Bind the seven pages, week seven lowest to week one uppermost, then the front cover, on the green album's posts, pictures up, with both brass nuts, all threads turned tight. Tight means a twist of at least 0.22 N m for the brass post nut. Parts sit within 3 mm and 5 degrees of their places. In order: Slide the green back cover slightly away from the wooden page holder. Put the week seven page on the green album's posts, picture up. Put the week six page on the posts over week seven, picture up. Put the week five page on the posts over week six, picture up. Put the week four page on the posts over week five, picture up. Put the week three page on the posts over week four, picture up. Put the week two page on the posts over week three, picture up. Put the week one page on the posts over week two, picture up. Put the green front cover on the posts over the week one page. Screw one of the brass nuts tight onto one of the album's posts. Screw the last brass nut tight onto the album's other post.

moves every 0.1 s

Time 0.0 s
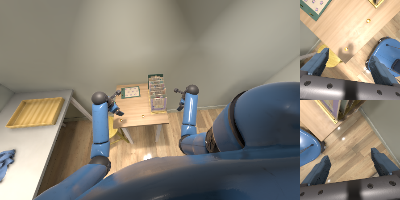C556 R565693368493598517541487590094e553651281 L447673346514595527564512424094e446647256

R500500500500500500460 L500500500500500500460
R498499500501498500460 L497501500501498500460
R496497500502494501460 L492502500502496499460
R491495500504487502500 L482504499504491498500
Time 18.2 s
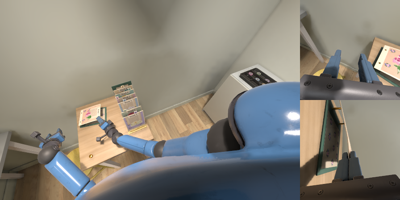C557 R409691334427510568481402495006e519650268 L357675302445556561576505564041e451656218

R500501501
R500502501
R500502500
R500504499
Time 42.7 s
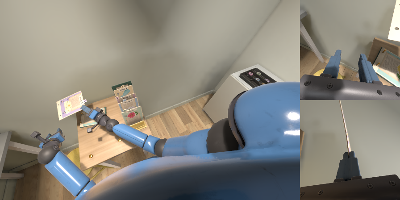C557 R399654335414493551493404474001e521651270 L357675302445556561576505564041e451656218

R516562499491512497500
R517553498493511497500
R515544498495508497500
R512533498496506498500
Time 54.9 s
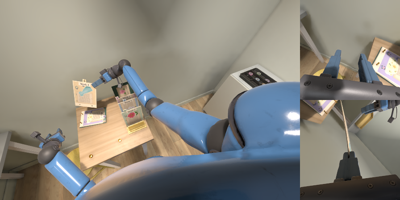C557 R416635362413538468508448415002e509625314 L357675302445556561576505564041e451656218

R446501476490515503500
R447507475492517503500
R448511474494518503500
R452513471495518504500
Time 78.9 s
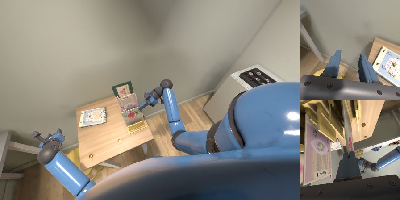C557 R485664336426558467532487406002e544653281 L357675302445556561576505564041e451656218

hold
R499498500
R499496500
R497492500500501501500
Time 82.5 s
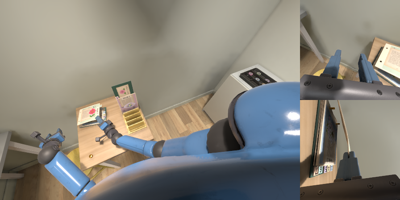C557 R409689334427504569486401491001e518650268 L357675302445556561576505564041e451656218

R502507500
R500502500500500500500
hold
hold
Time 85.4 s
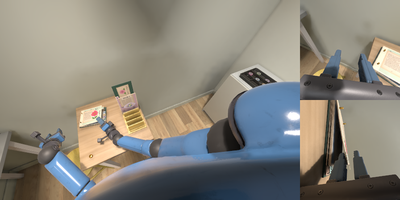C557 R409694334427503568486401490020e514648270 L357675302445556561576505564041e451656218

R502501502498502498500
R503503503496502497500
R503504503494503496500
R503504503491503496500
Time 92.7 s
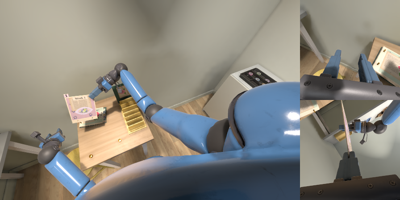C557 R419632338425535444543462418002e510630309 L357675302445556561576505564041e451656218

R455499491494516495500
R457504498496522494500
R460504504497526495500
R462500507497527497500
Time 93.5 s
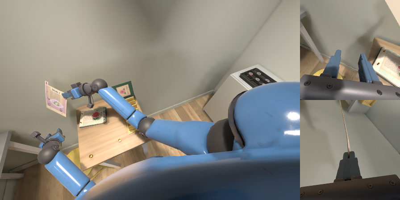C557 R384626339404529504481448417002e502634293 L357675302445556561576505564041e451656218

R484479497495521515500
R489489493492517516500
R494504492489513516500
R499520492487510515500
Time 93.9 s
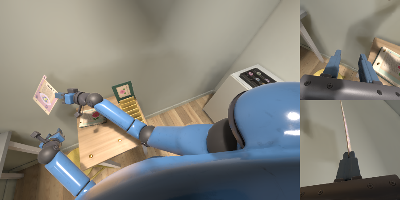C557 R379625336404508525476431431001e503639284 L357675302445556561576505564041e451656218

R504536494484509513500
R509550496482509511500
R515557497482509509500
R520559498483510508500
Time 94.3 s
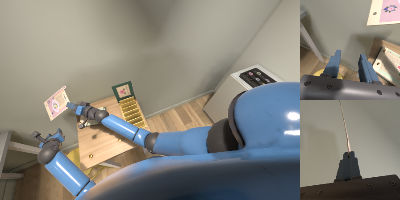C557 R384647334407500538482413455001e509645277 L357675302445556561576505564041e451656218

R525558499484511507500
R529557500485511506500
R531555501486511505500
R532552501488511505500
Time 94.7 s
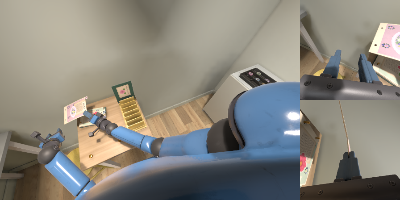C557 R395669334414501551485404476001e516649272 L357675302445556561576505564041e451656218

R530546501491510504500
R526537500493508502500
R520528500495506501500
R513520500497504501500
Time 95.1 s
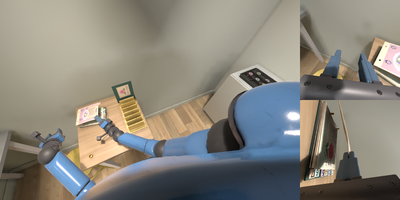C557 R407688334421504562487401490001e520651269 L357675302445556561576505564041e451656218

R507512500499502501500
R503506500
hold
R500500500
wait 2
R500501500499500500500
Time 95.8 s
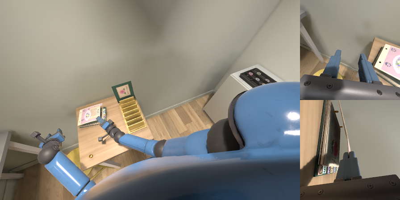C557 R409690333422504562488401491001e520651269 L357675302445556561576505564041e451656218

R500503500
R500504500
R501503500
R501503500
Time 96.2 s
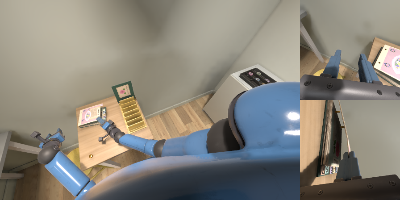C557 R409692333422504562488401491001e519650270 L357675302445556561576505564041e451656218

R501503500
R500503500
R500503500
R500502500
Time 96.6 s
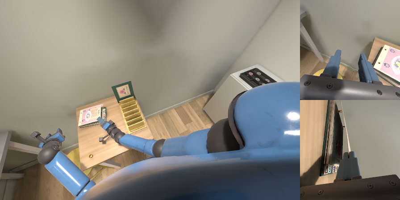C557 R409693333422504562487401491001e518650270 L357675302445556561576505564041e451656218

R500502500
R500502500
R500502500
hold
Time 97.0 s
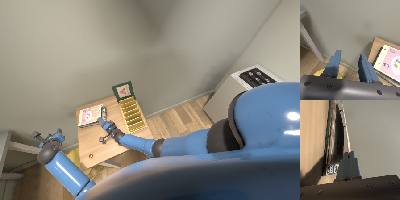C557 R409694334422504562488401491001e517650270 L357675302445556561576505564041e451656218

hold
hold
R500500500500500500518
hold
hold
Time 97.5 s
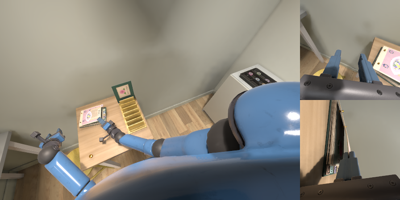C557 R409694334422504562488401491002e517649270 L357675302445556561576505564041e451656218

hold
hold
hold
hold
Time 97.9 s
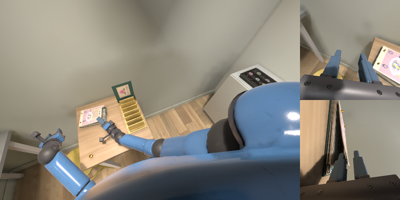C557 R409694334422504562488401491019e517649270 L357675302445556561576505564041e451656218

R501500501499501499500
R502502503497502497500
R503503504495503496500
R503503503494503496500
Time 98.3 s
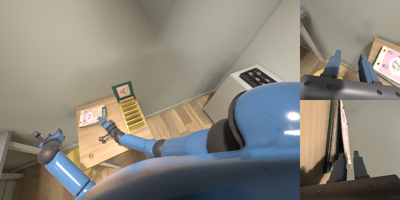C557 R410695335424510564484401496019e518650270 L357675302445556561576505564041e451656218

R503503502493502495500
R502503500492501495500
R501502499491501496500
R500501498491501496500
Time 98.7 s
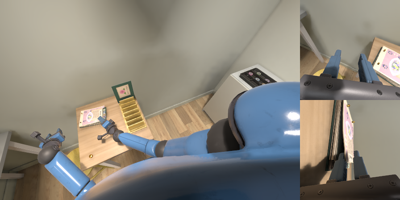C557 R410696335427524564477403510019e521651269 L357675302445556561576505564041e451656218

R501501498492500495500
R502502498492500495500
R504502496493500496500
R506502492494499497500
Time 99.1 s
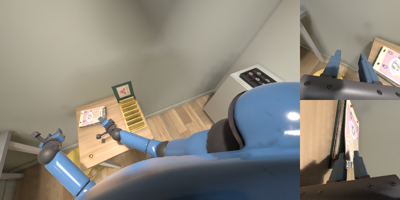C557 R412697333429536560471407521019e523652268 L357675302445556561576505564041e451656218

R508501490495499497500
R510497490496499498500
R511492490
R509485494502499500500
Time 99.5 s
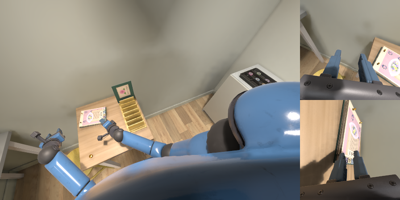C557 R416695329429540557468408525019e529654265 L357675302445556561576505564041e451656218

R505477499505499500500
R499468505509498501500
R493460511514496502500
R488453517519495502500
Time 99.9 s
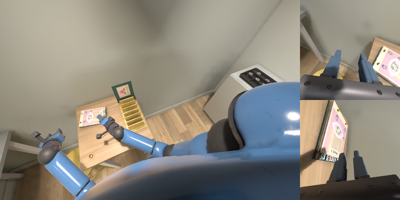C557 R415682331426531560469406511019e532654265 L357675302445556561576505564041e451656218

R484446522524495502500
R482443524527494502500
R483443522529494501500
R484443520530495500500
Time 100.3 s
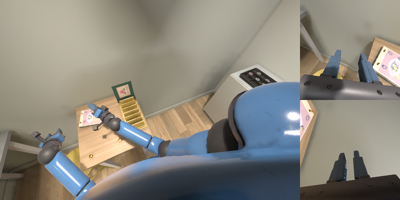C557 R408658341420506560471409470019e526652269 L357675302445556561576505564041e451656218

R486443517530496499500
R488446515530496498500
R490448513530496498500
R492450514529496498500
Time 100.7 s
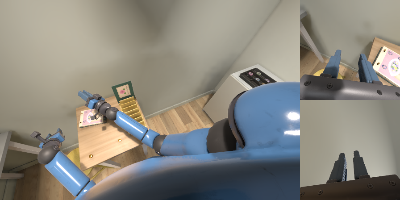C557 R402631349416480550471438427019e519649275 L357675302445556561576505564041e451656218

R495453516528496498500
R499457520525494498500
R504461526522490497500
R511471532518487495500
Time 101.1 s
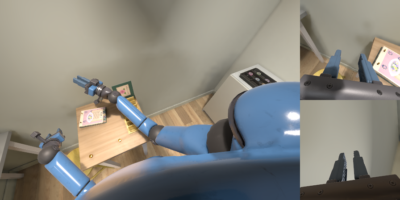C557 R402614357411469533477467408019e514644287 L357675302445556561576505564041e451656218

R520482538513485492500
R529494541508485487500
R538504541503486483500
R543513538501487480500
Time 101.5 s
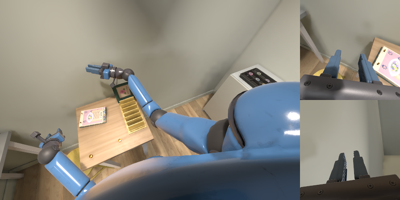C557 R415611375402484509494482402019e516636304 L357675302445556561576505564041e451656217

R544521532500488478500
R542528525501489477500
R539533517503489477500
R537537509504487477500
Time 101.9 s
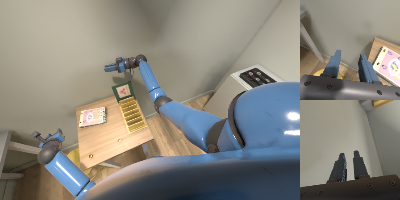C557 R436625387403522490507485401019e522627319 L357675302445556561576505564041e451656217

R537541502506485477500
R536541497506483479500
R534537493505483481500
R532532491504484484500
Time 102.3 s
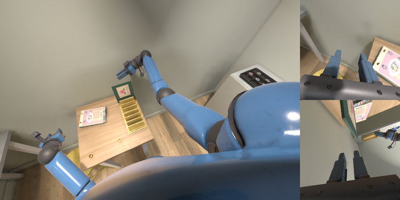C557 R452642385419551470527487405019e525619326 L357675302445556561576505564041e451656217

R527527491502487488500
R520521493500491492500
R512516495500494496500
R506512496500497498500
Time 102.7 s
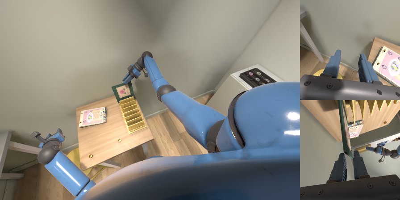C557 R459651382429559461538484409019e525616329 L357675302445556561576505564041e451656218

R502508498
R500503499
R500500499
hold
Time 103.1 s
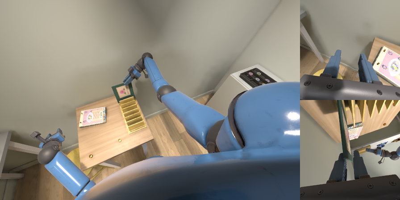C557 R460653382430559461538484409019e525616329 L357675302445556561576505564041e451656218

R500500500
hold
hold
R500499500500500500480
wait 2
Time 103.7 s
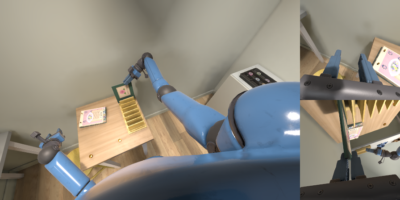C557 R460653382430559461538484409006e525616329 L357675302445556561576505564041e451656218

hold
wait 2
R500499500
R499497500
R498493500
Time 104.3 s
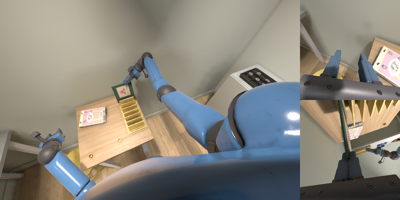C557 R459652382430559461538484409006e525616329 L357675302445556561576505564041e451656218

R496489500
R490488498499501502500
R482488495497503503500
R472490492495504505500
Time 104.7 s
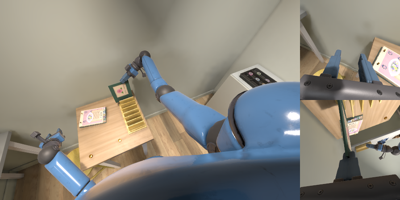C557 R453647381427556461535482408002e523616328 L357674302445556561576505564041e451656218

R463493489493506507500
R454498485491508508500
R448503481488510509500
R445505479486512509500
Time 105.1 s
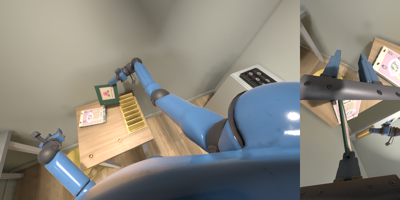C557 R432647374416540464526472408003e517618324 L357675302445556561576505564041e451656217

R445507477484513508500
R449511477482513506500
R454515479481514503500
R460520480482516499500
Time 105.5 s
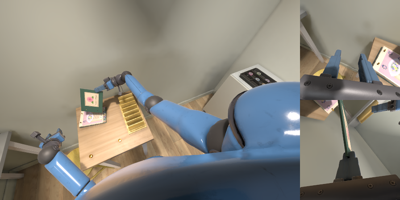C557 R409653365407525474510449415003e509622317 L357675302445556561576505564041e451656218

R465524482483517495500
R471526483483518493500
R476525485484519492500
R481523486486520493500
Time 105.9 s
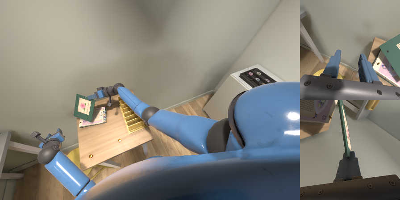C557 R397664358405531494482430431003e506629305 L357675302445556561576505564041e451656218

R485518487487521495500
R489514487488522499500
R492510486488522504500
R496509485488522508500
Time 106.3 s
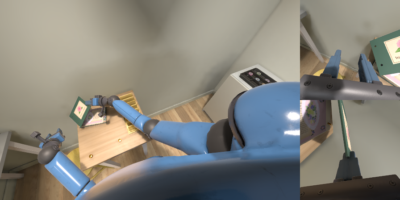C557 R392670352407530519464418455003e507638292 L357675302445556561576505564041e451656218

R500509484489521511500
R507513484490520513500
R515517485491520513500
R522522487491520512500
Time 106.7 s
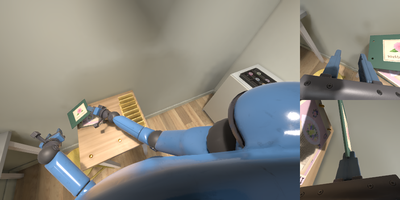C557 R396677345412518545470407479003e513646280 L357675302445556561576505564041e451656218

R526524489492520511500
R527523490494517509500
R525519492495513507500
R520516495497510505500
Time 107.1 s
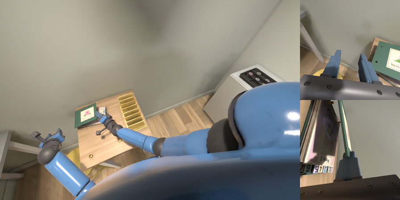C557 R406686341422513562479403493003e519650272 L357675302445556561576505564041e451656218

R513512497498507503500
R506507498499503502500
R503504499
R501502500
